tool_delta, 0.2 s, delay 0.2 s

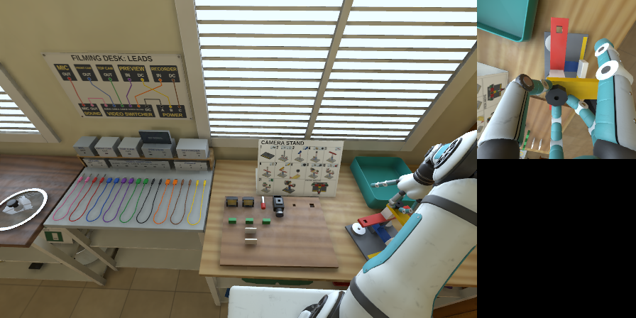R 622 701 449, 0 100 0, -59 0 -81, 34, tips 0 -25 146, 91 -29 145, 15 20 146, -14 20 146, -100 -32 140. Base. Camera 1720, 0 71 70, 100 0 0

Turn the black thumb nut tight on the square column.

R500500500500500453504t500498500i501500500m501503500r499501500l500500500 B500500500
